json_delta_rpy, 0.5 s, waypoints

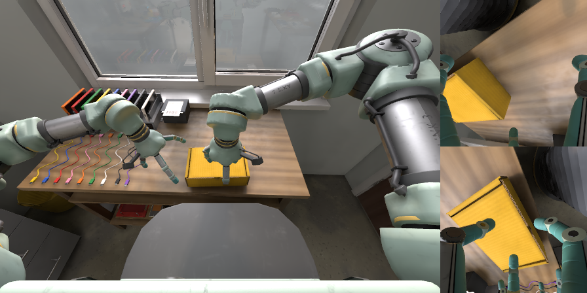R 394 -12 102, 13 1 -99, -53 85 -7, 76, tips 0 -41 147, 38 22 146, -45 26 147. L 439 189 60, 3 -30 -95, 1 95 -30, 142, tips 0 97 138, 85 -49 137, -84 -49 137. Base. Head 0 49. Camera 103 3 537, 65 0 -76, 0 -100 0

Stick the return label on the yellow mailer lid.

{"right": {"position": {"x": 56.9, "y": -60.5, "z": 25.8}, "rotation": {"roll": -0.5, "pitch": 7.4, "yaw": -0.1}, "grip": 0.35, "thumb": {"thumb_x": 0.0, "thumb_y": 9.7, "thumb_z": 0.0}, "index": {"index_x": -10.1, "index_y": -6.6, "index_z": 0.1}, "middle": {"middle_x": 18.3, "middle_y": -10.8, "middle_z": -0.1}}, "left": {"position": {"x": 44.6, "y": 13.1, "z": 10.7}, "rotation": {"roll": 6.9, "pitch": -18.2, "yaw": -24.9}, "thumb": {"thumb_x": 0.0, "thumb_y": -7.8, "thumb_z": 5.2}, "index": {"index_x": -7.7, "index_y": 3.9, "index_z": 5.8}, "middle": {"middle_x": 6.7, "middle_y": 3.9, "middle_z": 5.8}}, "base": {"forward": -0.1, "left": 0.0, "turn_left": 0.0}}
